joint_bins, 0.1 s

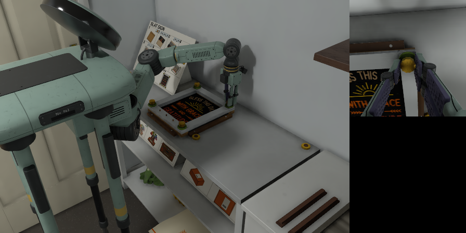R joints -45 105 78 92 74 101 -46, 744 -32 70, -1 0 -100, -8 -100 0, 25. Torso joints 569. Base. Camera -187 -972 848, 46 70 -55, 81 -58 -5

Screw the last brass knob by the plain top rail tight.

127 129 130 127 125 126 170 36 129 128 128 128
